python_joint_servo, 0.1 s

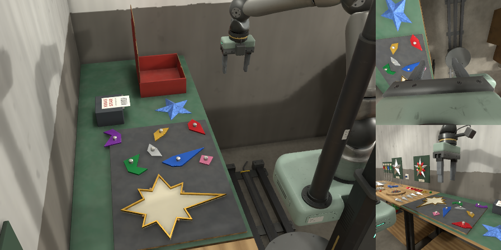R joints -4 16 41 102 -11 67 49, 407 284 279, 0 0 -100, -2 -100 0, 68. Torso joints 463. Base. Camera -705 670 960, 76 -15 -63, -18 -98 1
arm.servo_j([-0.063, 0.277, 0.713, 1.774, -0.196, 1.162, 0.850])
arm.gripper.move(0.068)
torso.move(0.463)
base.move(0.000, 0.000, 0.000)

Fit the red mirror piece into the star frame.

arm.servo_j([-0.153, 0.353, 0.683, 1.754, -0.245, 1.121, 1.015])
arm.gripper.move(0.028)
